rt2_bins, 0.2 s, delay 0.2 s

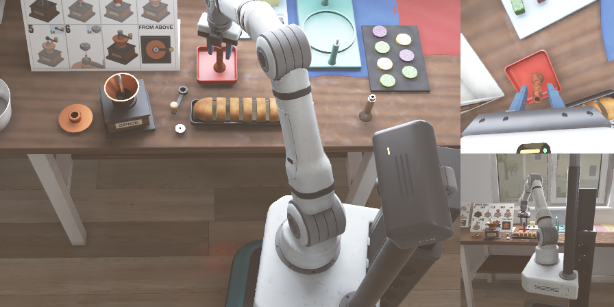R 369 -486 76, 0 0 -100, -99 16 0, 40. Base. Camera 185 652 1533, 6 -49 -87, -99 -16 2

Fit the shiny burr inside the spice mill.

0 113 131 151 128 128 124 162 128 128 128
